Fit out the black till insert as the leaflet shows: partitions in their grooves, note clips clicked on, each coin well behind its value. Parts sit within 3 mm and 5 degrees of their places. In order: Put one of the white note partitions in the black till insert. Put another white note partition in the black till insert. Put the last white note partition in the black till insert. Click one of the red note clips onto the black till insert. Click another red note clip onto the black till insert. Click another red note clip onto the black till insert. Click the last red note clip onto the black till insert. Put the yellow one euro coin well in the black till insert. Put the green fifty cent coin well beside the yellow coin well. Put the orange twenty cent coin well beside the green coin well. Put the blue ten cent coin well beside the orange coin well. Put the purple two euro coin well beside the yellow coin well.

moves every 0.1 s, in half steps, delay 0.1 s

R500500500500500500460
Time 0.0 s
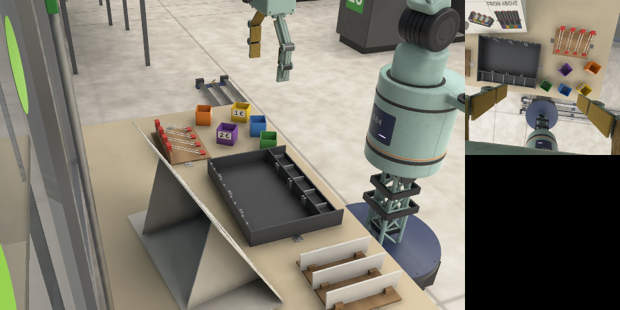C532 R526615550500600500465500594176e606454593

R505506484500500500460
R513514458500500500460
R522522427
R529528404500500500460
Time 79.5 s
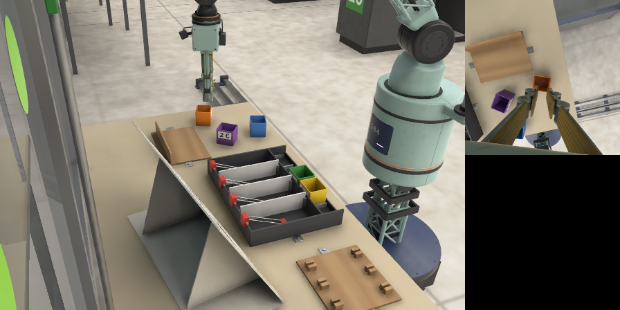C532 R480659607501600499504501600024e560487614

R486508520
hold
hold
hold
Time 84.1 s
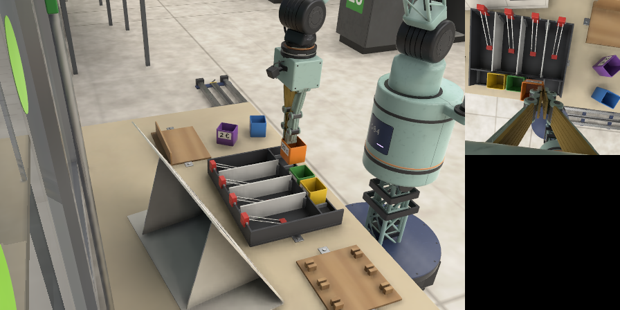C532 R542655528500600500466500594002e596474570

R499538498500498500500
R495546497
R496538499
R497532499
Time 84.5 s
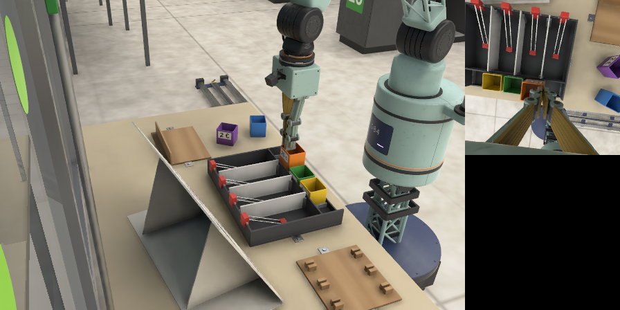C532 R542660528500600500465500594002e592477567

R500532500
R500528500
R498524501
R500514500
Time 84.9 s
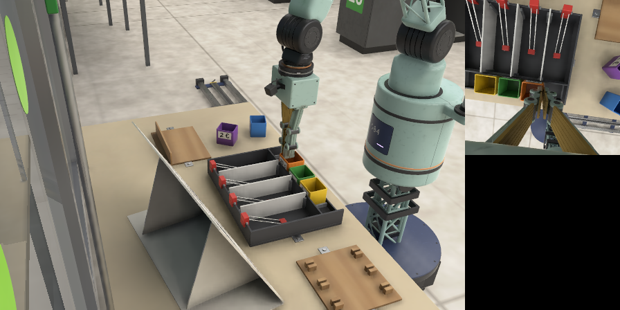C532 R542667528500600500465500594002e588481564

R500506500
hold
hold
R500502500500500500512
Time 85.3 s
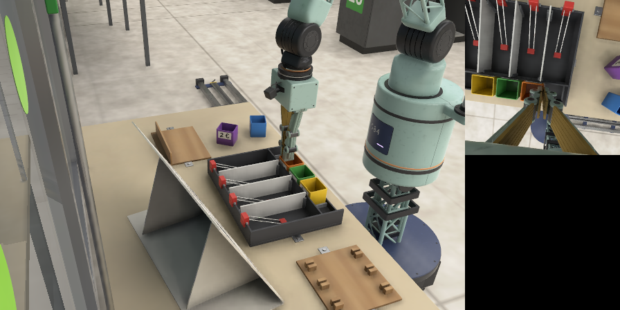C532 R542669528500600500465500594002e587482563

hold
hold
hold
hold
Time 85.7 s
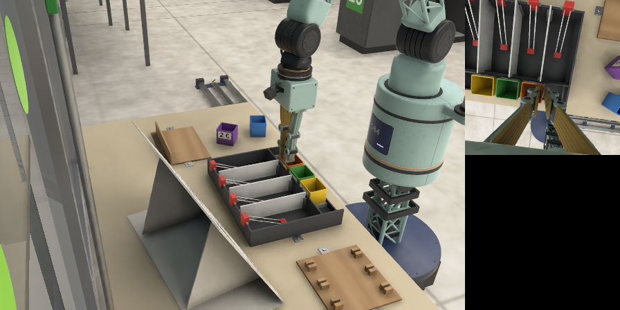C532 R542670528500600500465500594013e587482563

R500500500
R500488500
R500464500
R497442516500502500506
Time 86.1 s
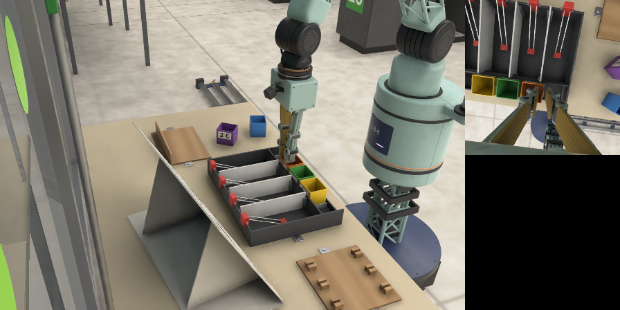C532 R542668528500600500465500594018e587482564

R489436544500506500500
R479452570500512500500
R474476591500516500500
R471496601502516499500
